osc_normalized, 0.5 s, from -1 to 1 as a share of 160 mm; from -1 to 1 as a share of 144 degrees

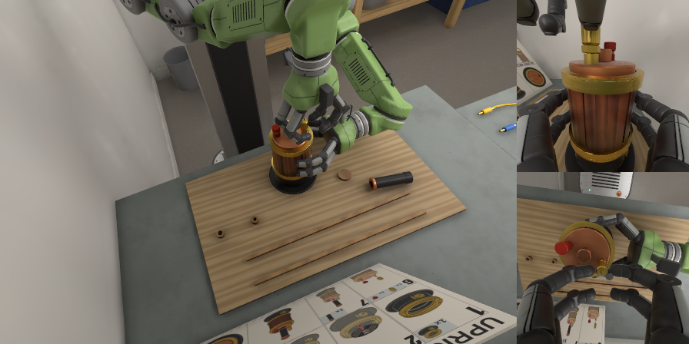R 521 28 185, 0 0 -100, -14 99 0, 19, tips 19 -18 131, 18 18 131, -18 17 130, -18 -18 131. L 491 -1 100, 0 -100 -4, -100 0 0, 79, tips 18 45 146, 18 -50 147, -18 -50 146, -18 45 146. Base. Camera 880 -155 620, -58 10 -81, 35 93 -13

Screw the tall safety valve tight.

[-0.077, 0.079, 0.000, 0.002, -0.001, 0.433, 0.69, 0.000, 0.000, 0.000, 0.000, 0.000, 0.000, 0.000, 0.000, 0.000, 0.000, 0.000, 0.000, 0.000, 0.000, 0.000, 0.000, 0.000, 0.000, -0.02, 0.000, 0.000, 0.000, 0.000, 0.000, 0.000, 0.000, 0.000, 0.000, 0.000, 0.000, 0.000, 0.000, 0.000, 0.000]
